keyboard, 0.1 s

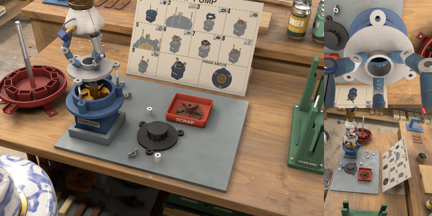R -179 492 815, 1 100 1, -65 0 76, 38, tips 0 -25 146, 25 14 146, -23 14 146. Base. Camera 1530, 0 62 79, 100 -1 0

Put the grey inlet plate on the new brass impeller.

> d1 f1 s1 e1 x15
